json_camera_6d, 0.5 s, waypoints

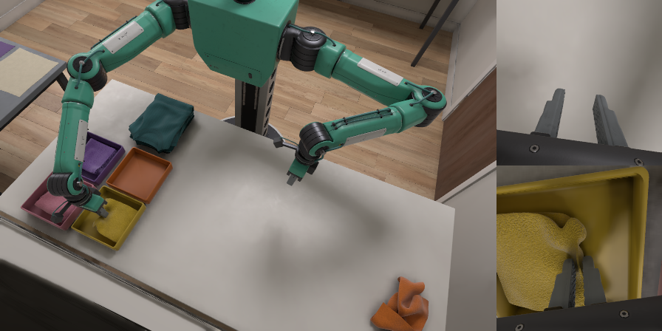R -520 171 1057, 12 55 83, -93 -23 29, 10. L 148 38 975, -16 53 83, 47 -70 54, 34. Base. Camera 1049, 4 -50 -86
{"right": {"position": [-0.520, 0.171, 1.057], "rotation": [-0.344, 0.805, -0.484, -0.931, -0.225, 0.287], "gripper": 0.010}, "left": {"position": [0.148, 0.038, 0.975], "rotation": [-0.867, -0.480, 0.133, 0.470, -0.701, 0.537], "gripper": 0.034}, "base": [0.000, 0.000, 0.000]}

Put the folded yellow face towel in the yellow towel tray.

{"right": {"position": [-0.520, 0.168, 1.054], "rotation": [-0.343, 0.806, -0.482, -0.933, -0.232, 0.277], "gripper": 0.007}, "left": {"position": [0.148, 0.039, 0.975], "rotation": [-0.867, -0.480, 0.133, 0.470, -0.701, 0.536], "gripper": 0.034}, "base": [0.000, 0.000, 0.000]}
